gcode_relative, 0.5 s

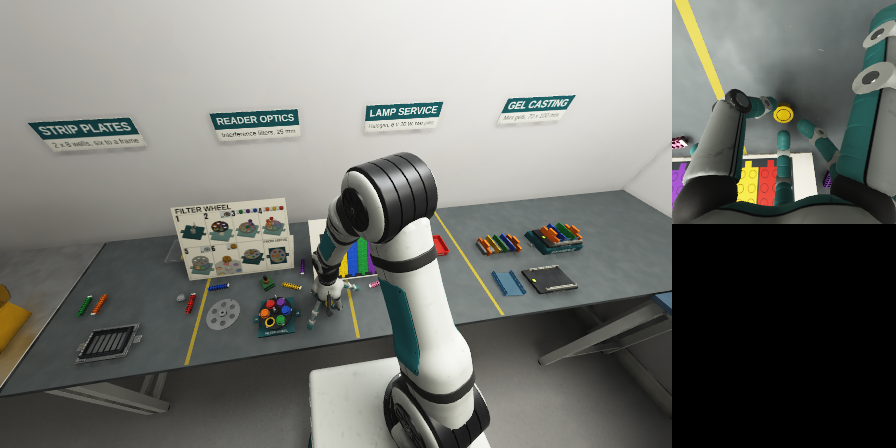R 428 144 884, 0 0 -100, 84 54 0, 36, tips 0 -27 147, 110 -36 132, 15 21 146, -15 21 146, -109 -35 132. Base. Head -8 45. Camera 22 176 1686, 70 -10 -71, -14 -99 0

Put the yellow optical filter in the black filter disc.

G91 G1 X0.5 Y0.0 Z-8.0 A0.0 B0.0 C0.0 S37.8
M100 (index) 1.4 -0.3 -1.3
